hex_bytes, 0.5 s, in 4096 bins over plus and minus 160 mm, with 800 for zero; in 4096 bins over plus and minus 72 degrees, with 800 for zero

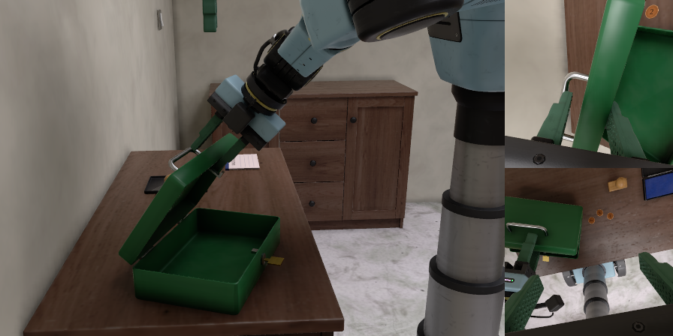R -73 44 955, 0 100 0, -5 0 100, 110. L -72 241 819, -64 74 21, 71 67 -22, 38. Camera 1287, 0 31 95, 100 1 0

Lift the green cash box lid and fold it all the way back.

8007FF8008008008000008004F194F7D47FB805B02
